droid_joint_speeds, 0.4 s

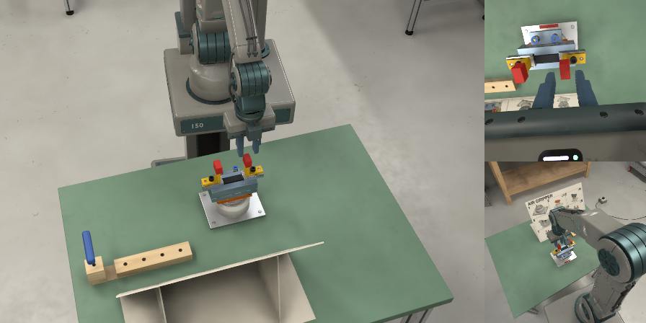R joints 2 5 7 125 0 50 -3, 423 25 213, 0 0 -100, -12 99 0, 27. Torso joints 506. Base. Camera 1357 -195 1292, -63 14 -76, 19 98 3

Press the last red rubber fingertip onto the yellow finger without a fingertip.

[0.01, -0.29, -0.01, 0.03, 0.04, 0.24, -0.04, 0.32, 0.000, 0.000, 0.000, 0.000]
